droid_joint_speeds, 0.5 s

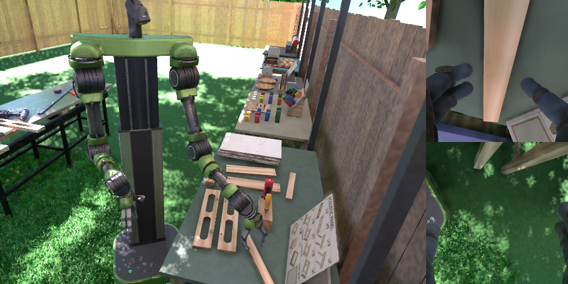R joints -15 -6 106 21 -115 33, 424 -92 910, 33 9 -94, 92 -27 29, 126, tips 0 -75 146, 12 74 147, -12 74 147. L joints 19 19 59 -40 -51 -85, 621 450 834, 35 -1 -94, 3 100 0, 53, tips 0 36 146, 12 -35 147, -12 -34 147. Torso joints 753. Base. Camera 1468 -78 1867, -84 29 -46, 30 95 6

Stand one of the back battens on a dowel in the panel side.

[0.00, 0.00, 0.00, 0.00, 0.00, 0.00, 0.00, 0.000, 0.000, 0.000, 0.000, 0.000, 0.000, 0.000, 0.000, 0.000, 0.00, 0.00, 0.01, 0.01, 0.00, -0.01, 0.58, 0.000, 0.000, 0.000, 0.000, 0.000, 0.000, 0.000, 0.000, 0.000, 0.000, 0.000, 0.000, 0.000]
